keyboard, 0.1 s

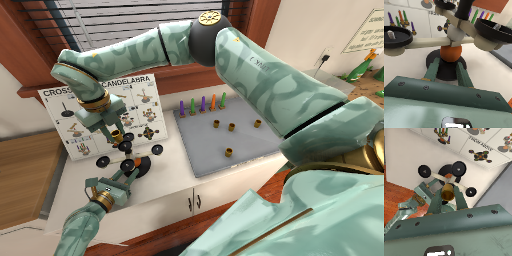R -248 355 295, -1 100 -1, 59 1 81, 29. L -244 524 251, 27 30 92, 96 0 -29, 41. Base. Head -37 48. Camera 552, 0 74 67, 100 0 0

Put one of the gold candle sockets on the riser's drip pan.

R> d4 f2 s2 x6 L> x1
